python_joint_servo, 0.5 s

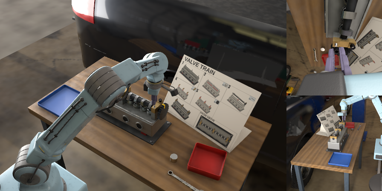R joints 50 39 51 90 -55 79 -122, 570 -166 214, 0 0 -100, 95 31 0, 12. Torso joints 492. Base. Camera -224 -666 1030, 63 44 -64, 57 -82 0
arm.servo_j([0.870, 0.680, 0.897, 1.571, -0.959, 1.384, -2.127])
arm.gripper.move(0.012)
torso.move(0.492)
base.move(0.000, 0.000, 0.000)

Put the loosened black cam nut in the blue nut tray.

arm.servo_j([0.685, 0.584, 0.880, 1.643, -0.874, 1.359, -1.590])
arm.gripper.move(0.000)
torso.move(0.494)
